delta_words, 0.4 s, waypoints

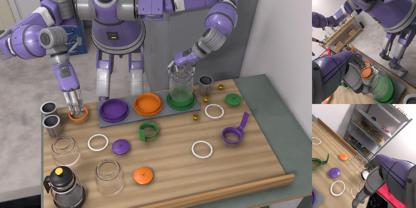R -283 849 797, 0 100 0, 39 0 -92, 96, tips 15 -12 123, 21 106 124, 4 106 125, -13 107 122. L 108 936 1023, 0 100 0, 99 0 -11, 60, tips 15 -10 124, 24 -85 125, 6 -85 125, -10 -42 56. Base. Camera 1125, 0 74 67, 100 0 0

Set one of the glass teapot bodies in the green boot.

R right 0t500500500i500500500m500500500r500500500 L right 1 down 10 tipleft 1 close 15t502477497i499513499m500512498r500500500 B500500500
